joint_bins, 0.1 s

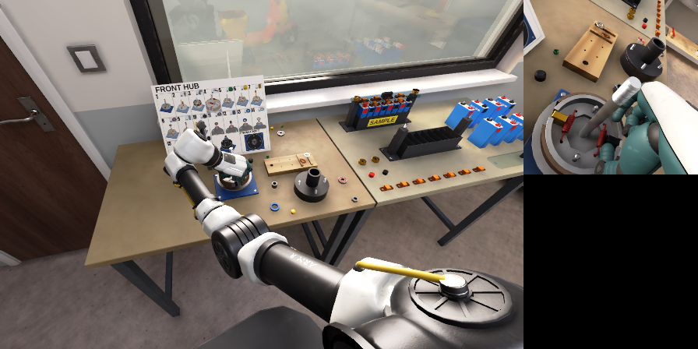R joints 47 -14 46 -47 -101 115, 586 -205 72, 15 -5 -99, -29 -96 0, 17, tips 16 24 107, 17 69 108, 6 44 69, -10 41 61, -21 40 56. Torso joints 400. Base. Head -27 46. Camera 70 -39 653, 61 -31 -73, -45 -89 0

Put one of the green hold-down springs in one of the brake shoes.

127 128 130 127 128 126 47 128 128 128 128 128 128 128 128 129 128 128 128 128 128 128 128 128 128 128 128 128
